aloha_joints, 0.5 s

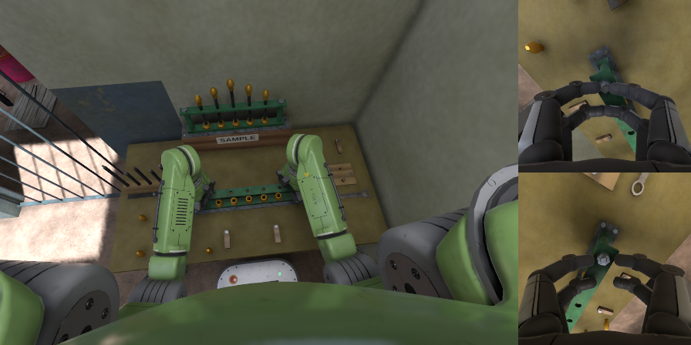R joints -8 -31 48 85 135 127 -64, 381 -155 123, 0 -1 -100, -89 -46 0, 24, tips 19 -20 130, 18 20 130, -18 20 130, -18 -20 131. L joints -9 -24 36 93 132 131 -67, 383 150 120, 0 0 -100, 88 -47 0, 10, tips 18 13 131, 18 -13 131, -18 -5 129, -18 5 129. Torso joints 836. Base. Camera 93 -7 881, 43 -5 -90, -11 -99 0
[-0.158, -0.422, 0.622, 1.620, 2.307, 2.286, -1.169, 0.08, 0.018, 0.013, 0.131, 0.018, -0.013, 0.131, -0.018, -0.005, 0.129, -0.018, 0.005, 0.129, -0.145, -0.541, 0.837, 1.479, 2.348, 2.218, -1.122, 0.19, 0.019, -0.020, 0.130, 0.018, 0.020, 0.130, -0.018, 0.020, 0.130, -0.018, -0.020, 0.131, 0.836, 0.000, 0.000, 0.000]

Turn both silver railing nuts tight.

[-0.158, -0.422, 0.621, 1.619, 2.310, 2.284, -1.174, 0.00, 0.018, -0.006, 0.117, 0.018, 0.016, 0.109, -0.018, 0.020, 0.108, -0.018, -0.020, 0.108, -0.090, -0.652, 0.976, 1.407, 2.399, 2.150, -2.180, 0.20, 0.019, -0.021, 0.130, 0.018, 0.021, 0.130, -0.018, 0.019, 0.130, -0.018, -0.020, 0.130, 0.836, 0.000, 0.000, 0.000]
